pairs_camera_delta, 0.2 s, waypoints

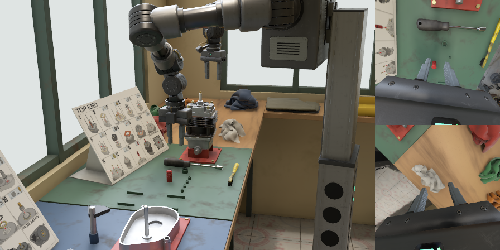R 118 -222 2014, 1 96 28, -80 -16 57, 52. L -42 58 1578, 1 96 28, 92 10 -37, 33. Base. Camera 1435, -1 -96 -28

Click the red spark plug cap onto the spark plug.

R: position x=+1 y=+0 z=+1 rotation rx=+0.2 ry=+0.0 rz=-0.1 | L: position x=-23 y=+61 z=-38 rotation rx=+0.2 ry=-8.1 rz=-1.9 | base forward=+0 left=+0 turn_left=+0.0
